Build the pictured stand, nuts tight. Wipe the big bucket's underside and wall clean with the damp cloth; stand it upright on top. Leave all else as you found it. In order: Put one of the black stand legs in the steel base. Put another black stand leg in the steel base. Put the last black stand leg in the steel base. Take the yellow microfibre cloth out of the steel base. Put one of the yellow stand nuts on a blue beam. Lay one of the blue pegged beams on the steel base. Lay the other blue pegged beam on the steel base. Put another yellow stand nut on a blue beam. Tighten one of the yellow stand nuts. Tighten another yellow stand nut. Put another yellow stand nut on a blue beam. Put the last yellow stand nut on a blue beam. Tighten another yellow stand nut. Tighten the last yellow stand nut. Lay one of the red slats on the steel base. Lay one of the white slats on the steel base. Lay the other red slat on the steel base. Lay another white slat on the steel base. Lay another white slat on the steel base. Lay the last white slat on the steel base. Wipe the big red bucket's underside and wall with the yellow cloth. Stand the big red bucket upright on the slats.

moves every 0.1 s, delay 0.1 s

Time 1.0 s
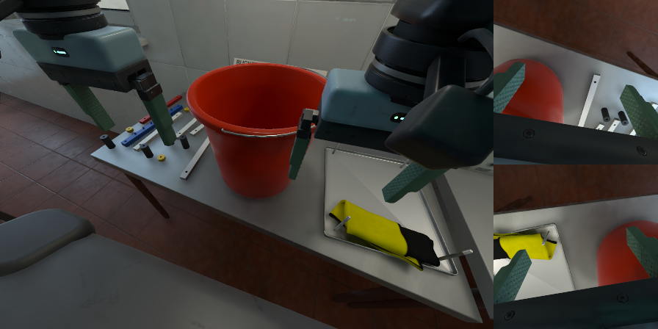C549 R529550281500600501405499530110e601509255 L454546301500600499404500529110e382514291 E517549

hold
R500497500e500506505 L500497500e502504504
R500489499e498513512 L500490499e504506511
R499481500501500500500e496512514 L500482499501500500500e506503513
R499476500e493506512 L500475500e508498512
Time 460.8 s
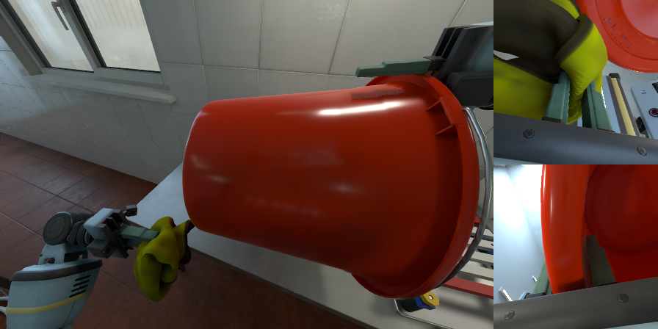C540 R538520315406513533512599497025e640540245 L451592290599496483498401514014e404627229 E500540

hold
L499519501495496502500
L499538503490492504500
L498547503488490505500
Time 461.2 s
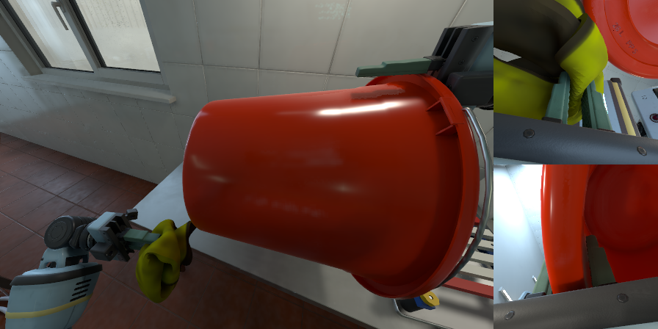C540 R538520315406513533512599497025e640540245 L451598290599498488500402518014e404628227 E500540

L497551503487488507500
L497553503487488507500
L498551504488489506500
L498544503489490506500
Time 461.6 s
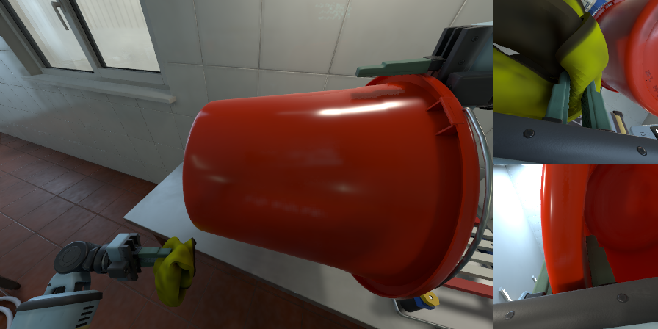C540 R538520315406513533512599497025e640540245 L450617291600504502503406534014e407629215 E500540

L498535502491492505500
L499520501494496503500
hold
hold
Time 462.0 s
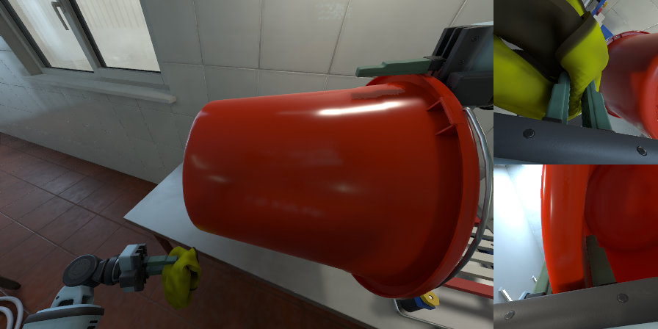C540 R538520315406513533512599497025e640540245 L450632292599512512505411546014e408629210 E500540

hold
hold
hold
hold
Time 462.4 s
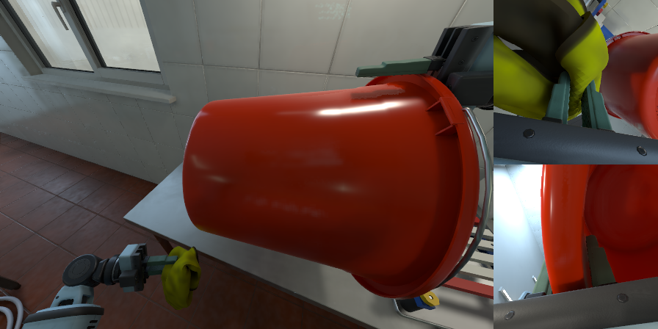C540 R538520315406513533512599497025e640540245 L450632292598512512505412546014e408629210 E500540

hold
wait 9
L507482506502504498500
L514464512505508496500
L517455515506510495500
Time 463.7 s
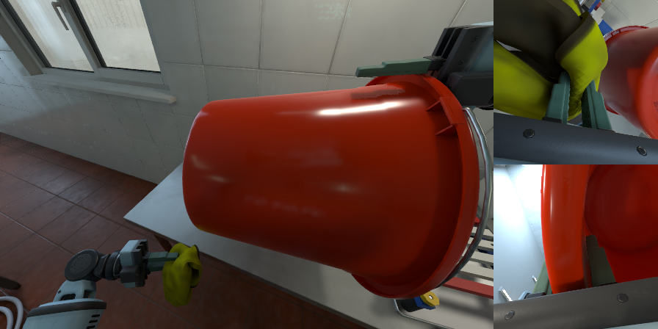C540 R538520315406513533512599497025e640540245 L451629294599511510505411545014e408630212 E500540

L518452516506511494500
L519450516507511494500
L520451516507511494500
L522455516507511494500
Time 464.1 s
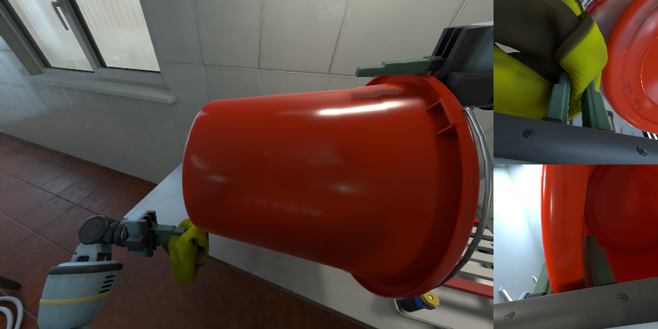C540 R538520315406512533512599497025e640540245 L460606301600502493504406534014e409629230 E500540

L525461517506509494500
L530477518504505496500
L534492521
L526504529
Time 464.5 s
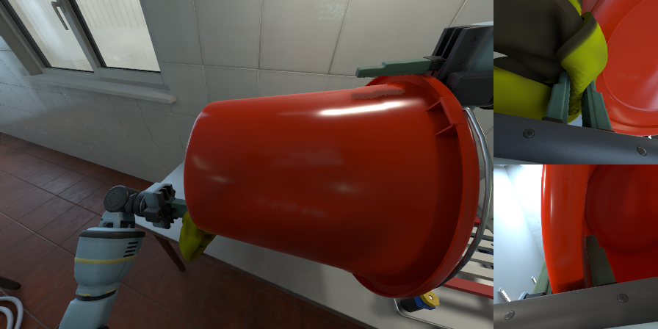C540 R539520315407514533514599497025e640540245 L472593310598496481502404527014e415625248 E500540

L516509537
L511506542
L510499544
L510491542
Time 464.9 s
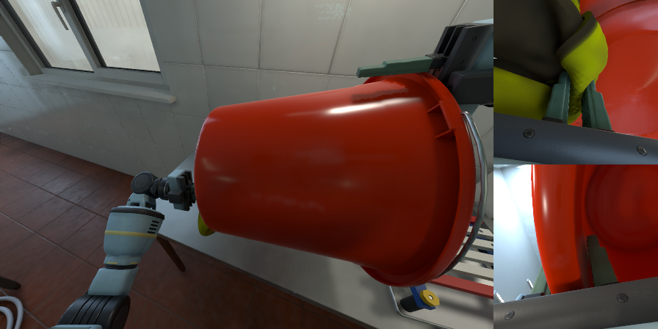C540 R539520315407516534516599497027e640539244 L478595324598496481501404527014e421620261 E500540

L509484540500499500500
L508476536
L507469532
L505465527
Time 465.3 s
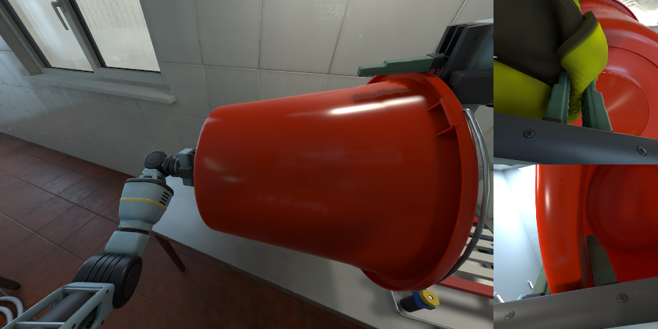C540 R539520316408515535516599497027e640539244 L481589341598496480502404527014e425608277 E500540

L505468521
L505492512
L504519502
L501534489
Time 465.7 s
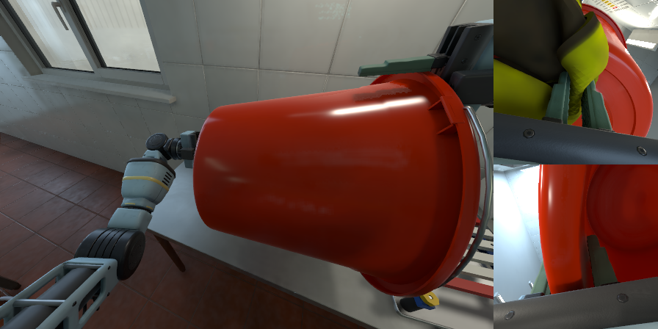C540 R540520316408515536515599497027e640540244 L482580350598497481502404527014e427597286 E500540

L498536478
L496533469
L494528464
L493522460
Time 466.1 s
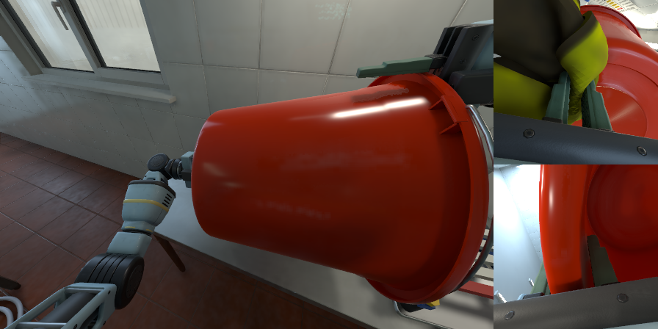C540 R539521315407516533515599495027e640539245 L481594340598496482501404527014e426608277 E500540

L492516457
L492509456
L491502456
L492492461
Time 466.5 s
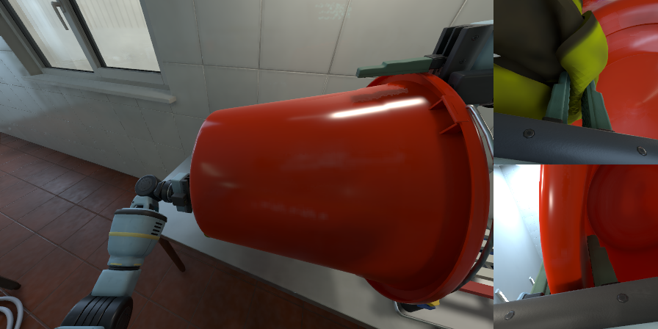C540 R539521315407516532515599495027e640540245 L478599322598496482501404527014e422621260 E500540

L494487471
L500494499
L506504527
L510504541
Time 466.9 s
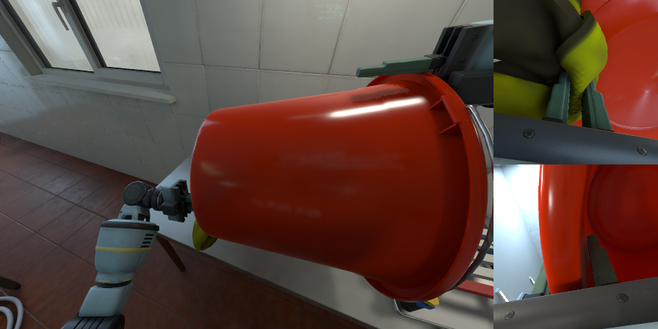C540 R539520315407515532515599496027e640540245 L476596315598496481502404527014e420625254 E500540

L510499543
L509491542
L508485540
L508477537501499500500
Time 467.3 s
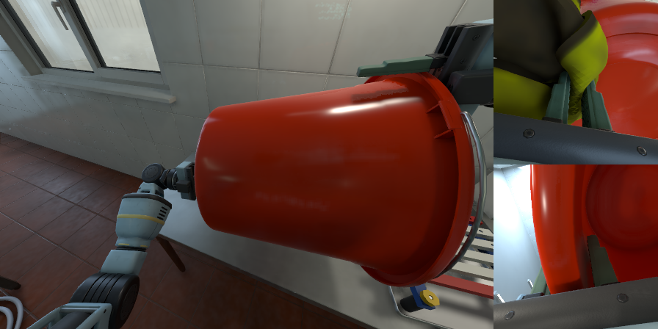C540 R539520315407515535515599497027e640540244 L480594335598496480501404527014e424615269 E500540

L507471533
L506465528
L505466522
L504484516
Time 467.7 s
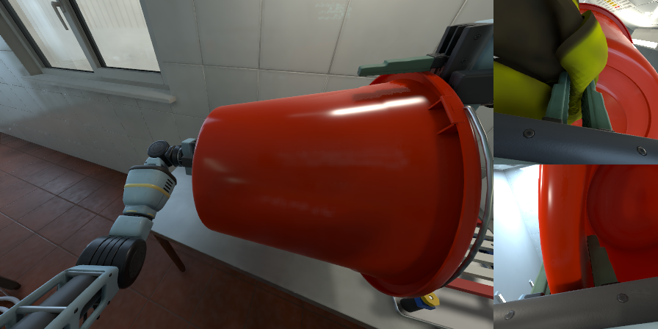C540 R539520316408515535515599497027e640540244 L482582349598497480502404526014e427601283 E500540

L504506509
L502525496
L499534483
L496536473
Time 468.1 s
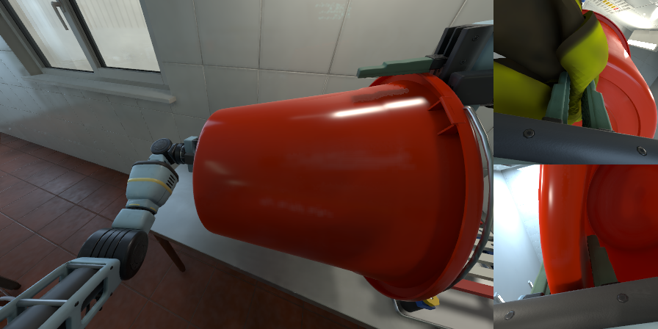C540 R539521315407516534516599496027e640539244 L483586351598496481502404527014e428597286 E500540

L496531470e491532471
R497495499 L497519480
L499507492
hold
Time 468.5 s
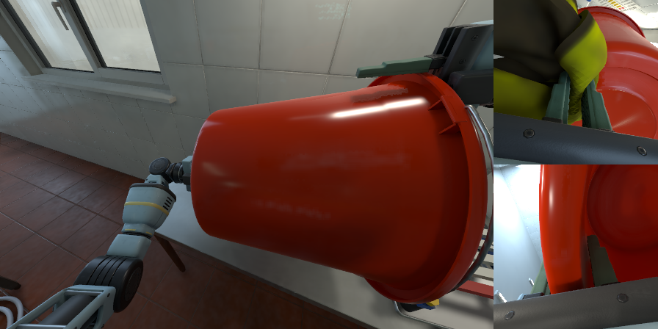C540 R539521315407516533515599495027e640540245 L482596342598496481501404527014e425609276 E500540

hold
hold
hold
hold
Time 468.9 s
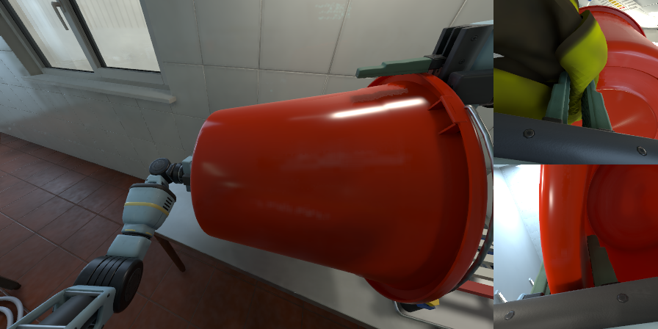C540 R539521315407516533515599495027e640540245 L482596341598496481501404527014e425609276 E500540

L497512486499500500500
L494524474497500500500
L492535478494500501500
L491542490491500501500
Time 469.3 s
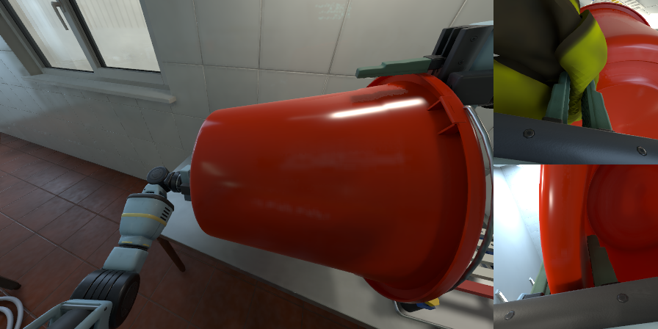C540 R539521315407515533515599496027e639540245 L480601336598496481502404529014e424614270 E500540

L489549503490500502500
L488549511490501502500
L488542513491501502500
L490533511493500502500
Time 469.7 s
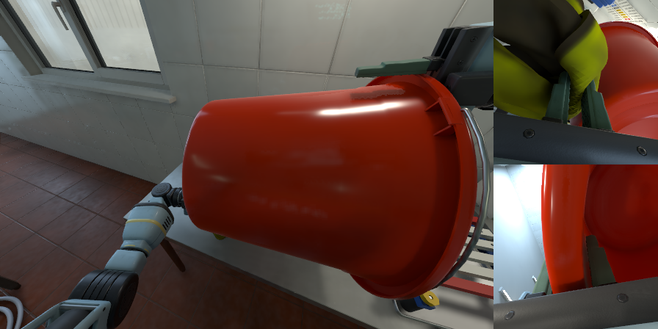C540 R538520315406513533512599497025e640540245 L475623337598495481504410543014e423614270 E500540

L494518506
hold
L500501500499500501500
hold
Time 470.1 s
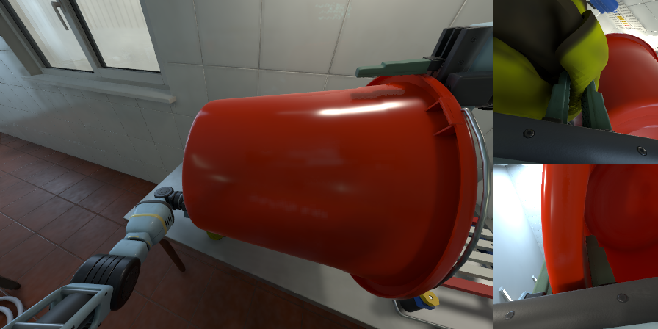C540 R538520315406513533512599497025e640540245 L473630339598496481505412546014e424608276 E500540

hold
hold
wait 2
L500500501498497506500
L500500503496495513500
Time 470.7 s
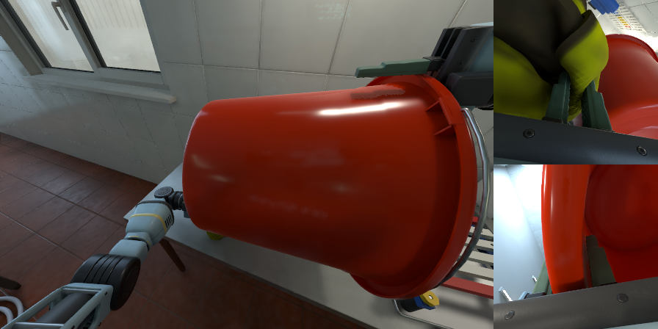C540 R538520315406513533512599497025e640540245 L473630339598496481506412547014e424608276 E500540

L499500503496494515500
L498499503496493515500
L499500503495493515500
L499500504495493516500
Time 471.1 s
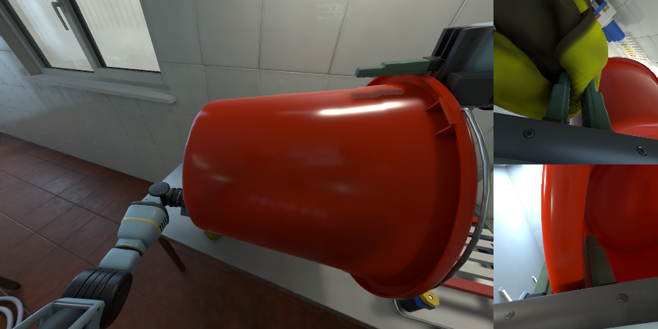C540 R538520315406513533512599497025e640540245 L473630341598516490519417553014e419614270 E500540

L498500503496493516500
L497500503496493516500
L497499503495493516500
L497499503495493516500
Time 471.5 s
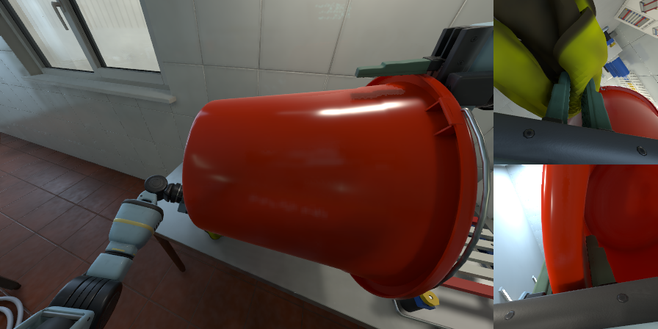C540 R538520315406513533512599497025e640540245 L472630342592539498532427561014e415615267 E500540

L498499503496493516500
L497499503496493516500
L497499502495494516500
L497500502495494517500
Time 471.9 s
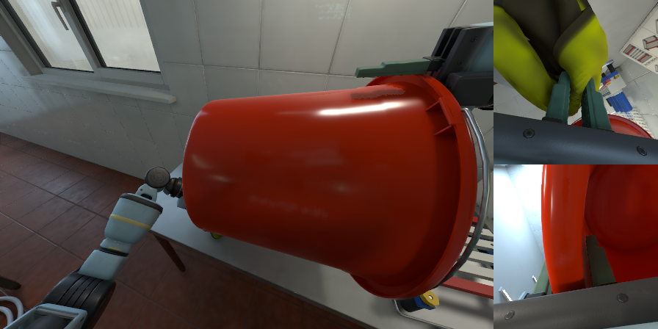C540 R538520315406513533512599497025e640540245 L471630344580560505541440569014e411613268 E500540

L496499503495493517500
L496499502495493516500
L496498502496493516500
L496498501496493516500
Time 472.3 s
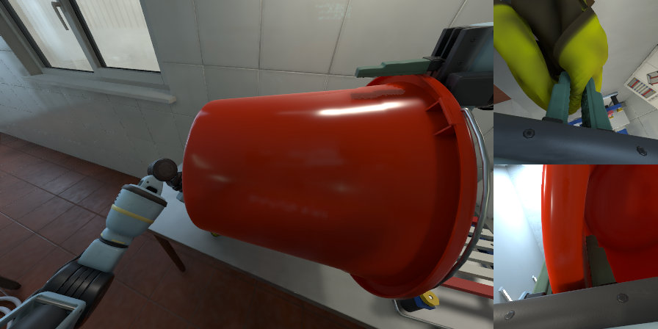C540 R538520315406513533512599497025e640540245 L469630345562578507546456578014e410609272 E500540

L496498501495494516500
L496498501495494516500
L496498501495493517500
L496498501495493517500
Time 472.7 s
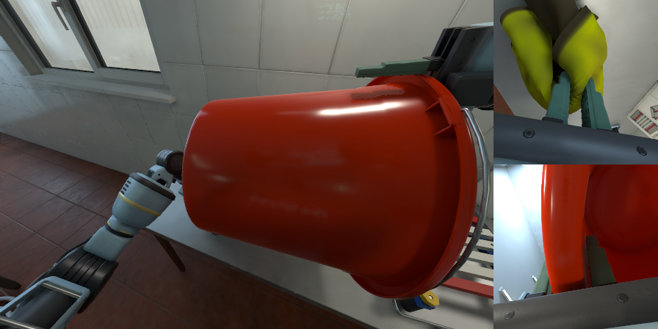C540 R538520315406513533512599497025e640540245 L468629346544590507546471584014e412604277 E500540

L496498501495493516500
L495500501496493516500
L495506501496493516500
L496513501496494514500
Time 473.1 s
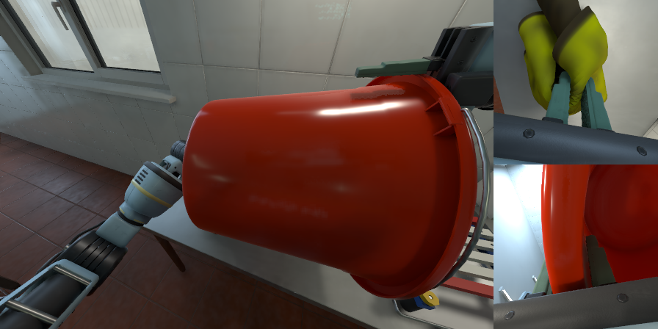C540 R538520315406513533512599497025e640540245 L466628346519598504542488590013e417598283 E500540

L497522500497496510500
L499530499498497506500
L499534499499498503500
L499533500
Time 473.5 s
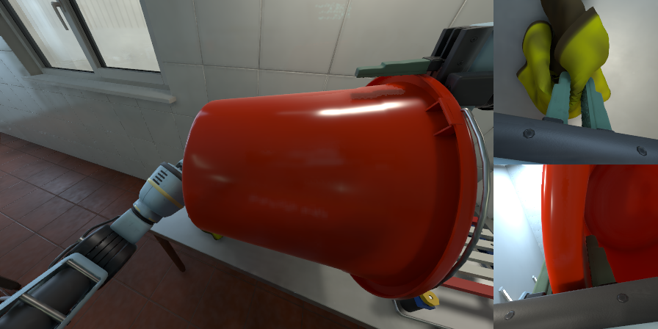C540 R538520315406513533512599497025e640540245 L464636347501600500536500593013e421598285 E500540

L500532500
L501529499500500500540
L500517499500500500540
L499507499500500500540
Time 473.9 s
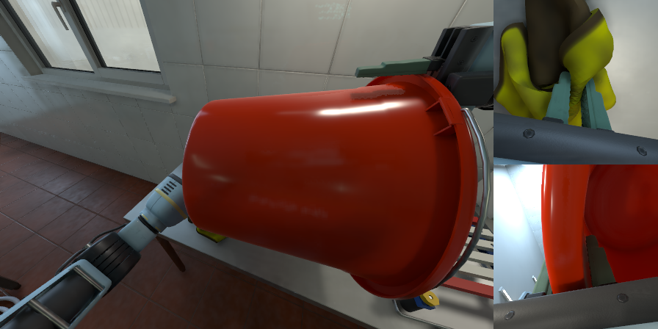C540 R538520315406513533512599497025e640540245 L464650347500600500535501593013e423602282 E500540

L499505498499500500540
L499504498499500500539
hold
hold
